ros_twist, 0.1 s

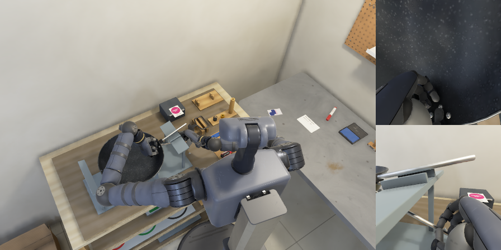R 512 90 92, 20 68 -70, 93 9 35, 0, tips 18 42 105, 19 56 107, 7 45 63, -11 43 56, -22 42 51. L 470 211 168, 21 -83 -52, 57 -33 75, 4, tips 17 -33 106, 18 -61 108, 6 -43 74, -10 -40 66, -21 -39 59. Base. Camera -417 386 1478, 58 -22 -78, -33 -94 2

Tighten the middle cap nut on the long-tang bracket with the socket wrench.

right_twist: {linear: {x: 0.009, y: 0.005, z: 0.000}, angular: {x: 0.24, y: -0.63, z: -0.39}}
right_gripper: {position: 0.000}
right_thumb: {thumb_x: 0.000, thumb_y: 0.000, thumb_z: 0.000}
right_index: {index_x: 0.000, index_y: 0.000, index_z: 0.000}
right_middle: {middle_x: 0.000, middle_y: 0.000, middle_z: 0.000}
right_ring: {ring_x: 0.000, ring_y: 0.000, ring_z: 0.000}
right_little: {little_x: 0.000, little_y: 0.000, little_z: 0.000}
left_twist: {linear: {x: 0.000, y: -0.015, z: -0.009}, angular: {x: 0.00, y: 0.00, z: 0.00}}
left_gripper: {position: 0.004}
left_thumb: {thumb_x: 0.000, thumb_y: 0.000, thumb_z: 0.000}
left_index: {index_x: 0.000, index_y: 0.000, index_z: 0.000}
left_middle: {middle_x: 0.000, middle_y: 0.000, middle_z: 0.000}
left_ring: {ring_x: 0.000, ring_y: 0.000, ring_z: 0.000}
left_little: {little_x: 0.000, little_y: 0.000, little_z: 0.000}
cmd_vel: {linear: {x: 0.000, y: 0.000}, angular: {z: 0.00}}
